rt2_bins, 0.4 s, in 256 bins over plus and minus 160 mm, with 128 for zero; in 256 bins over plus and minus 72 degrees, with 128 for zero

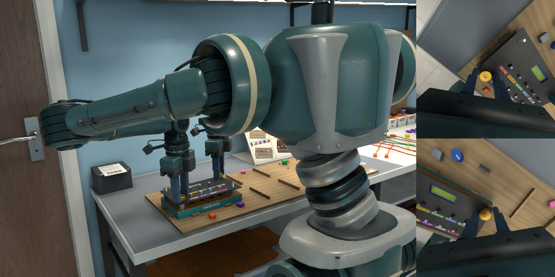R 437 18 71, 0 0 -100, 67 -74 0, 33. L 340 197 73, -1 0 -100, 57 -82 0, 33. Base. Camera -488 539 448, 86 -45 -24, -48 -88 -6

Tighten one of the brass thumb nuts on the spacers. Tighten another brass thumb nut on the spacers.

0 128 128 128 128 128 142 255 128 128 128 128 128 143 255 128 128 128
